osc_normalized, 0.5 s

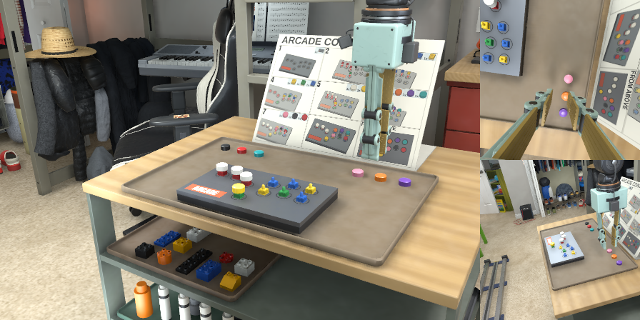R 939 -1 87, -2 1 -100, 100 -1 -2, 35. Camera 35 -286 418, 77 53 -36, 55 -83 -4

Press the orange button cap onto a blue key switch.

[0.086, -0.062, -0.147, 0.000, 0.000, 0.000, 0.60]
